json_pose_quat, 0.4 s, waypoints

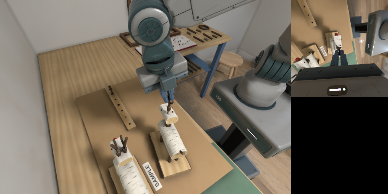R 495 21 304, -28 0 -96, -96 3 28, 6. Camera 656 283 619, -23 -65 -72, -94 33 1
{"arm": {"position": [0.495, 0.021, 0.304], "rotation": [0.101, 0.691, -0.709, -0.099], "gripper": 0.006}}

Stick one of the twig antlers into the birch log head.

{"arm": {"position": [0.496, 0.016, 0.301], "rotation": [0.081, 0.692, -0.707, -0.124], "gripper": 0.000}}
